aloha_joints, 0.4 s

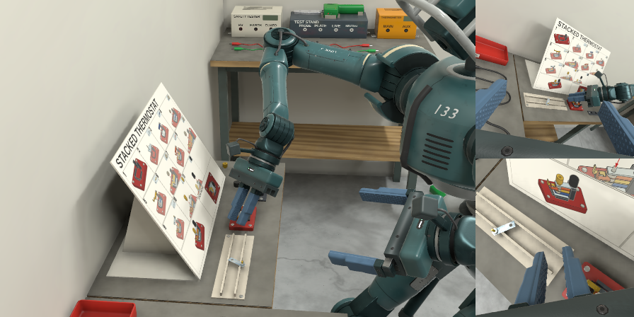R joints 104 44 -116 120 -124 48 66, 489 -102 52, 52 30 -80, 44 -90 -4, 20. L joints 22 36 33 122 -83 91 2, 414 292 269, 60 -77 -23, -67 -64 37, 110. Torso joints 295. Base. Camera 757 943 754, -22 -86 -46, -96 26 -2
[0.377, 0.629, 0.568, 2.131, -1.447, 1.580, 0.032, 1.00, 1.808, 0.763, -2.026, 2.092, -2.161, 0.838, 1.160, 0.18, 0.295, 0.000, 0.000, 0.000]

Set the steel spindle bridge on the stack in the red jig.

[0.377, 0.629, 0.568, 2.131, -1.446, 1.580, 0.031, 1.00, 1.765, 0.590, -1.963, 2.034, -2.207, 1.086, 1.541, 0.18, 0.296, 0.000, 0.000, 0.000]
